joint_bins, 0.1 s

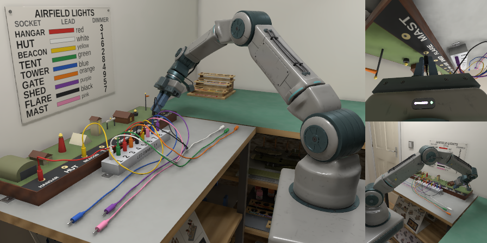R joints 40 48 2 69 39 72 -111, 633 -278 70, 34 53 -78, -84 54 -1, 11. Torso joints 391. Base. Camera 138 847 426, 31 -90 -31, -94 -33 0

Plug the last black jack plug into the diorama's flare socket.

128 128 128 127 128 128 128 0 128 128 128 128
